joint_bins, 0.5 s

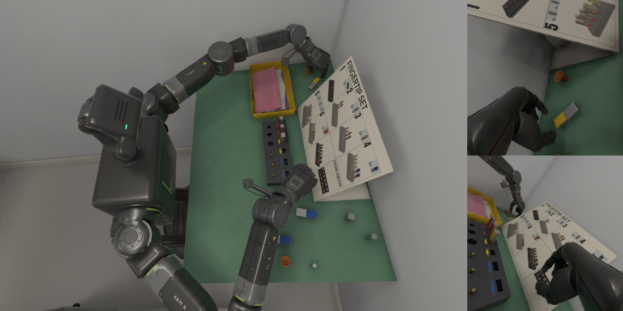R joints 91 51 -77 117 59 -42 35, 536 -69 131, 32 30 -90, 66 61 44, 9, tips 15 30 124, 15 64 125, 6 44 74, -10 40 66, -21 39 59. L joints 102 36 -104 27 129 -54 -73, 731 430 54, 25 23 -94, -68 73 0, 19, tips 15 -23 124, 15 -70 125, 6 -43 74, -10 -41 66, -22 -39 59. Torso joints 202. Base. Camera 394 -324 846, -9 46 -89, 99 -9 -14

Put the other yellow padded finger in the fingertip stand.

128 128 128 128 128 128 128 25 128 128 128 128 128 128 128 128 128 128 128 128 128 128 128 125 129 129 130 128 131 128 50 128 128 128 128 128 128 128 128 128 128 128 128 128 128 128 128 128 128 128
